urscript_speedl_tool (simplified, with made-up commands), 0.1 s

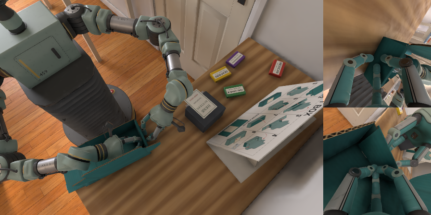R -145 778 219, 74 56 38, 65 -42 -63, 0, tips 0 -6 145, 1 4 144, -8 0 146. L -108 769 241, -54 71 -46, 13 -48 -87, 19, tips 0 18 146, 16 -9 146, -13 -8 145. Base. Camera 804, -7 90 43, 100 7 0

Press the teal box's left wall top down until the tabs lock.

right: speedl(in_tool([0.009, 0.002, -0.005, -0.16, 0.24, -0.03]), a=5)
right: rq_move(187)
right: set_thumb([0.000, 0.000, 0.000])
right: set_index([0.000, 0.000, 0.000])
right: set_middle([0.008, -0.008, -0.012])
left: speedl(in_tool([0.000, -0.003, 0.008, 0.00, 0.00, 0.00]), a=5)
left: rq_move(179)
left: set_thumb([0.000, 0.000, 0.000])
left: set_index([0.000, 0.000, 0.000])
left: set_middle([-0.010, 0.001, 0.000])
set_base([0.000, 0.000, 0.00])
